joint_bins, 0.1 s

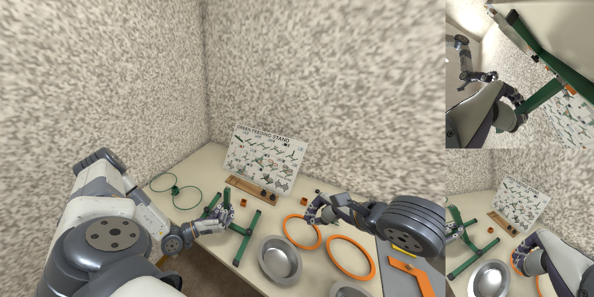R joints 74 31 -75 114 61 -65 60, 484 43 1097, -17 30 -94, 87 49 0, 0, tips 16 41 123, 24 50 125, 6 49 124, -10 41 61, -21 40 55. L joints 51 77 -123 119 -97 -71 53, 412 306 987, 96 22 15, -22 98 -1, 13, tips 16 -32 124, 24 -60 125, 7 -60 125, -10 -43 57, -22 -42 52. Torso joints 790. Base. Head 42 34. Camera 116 59 1522, 62 56 -55, 67 -74 0

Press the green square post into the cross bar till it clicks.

128 128 128 128 128 128 128 0 128 128 128 128 128 128 128 128 128 128 128 128 128 128 128 126 125 128 125 128 126 128 1 128 128 128 128 128 128 128 128 128 128 128 128 128 128 128 128 128 128 128 128 128
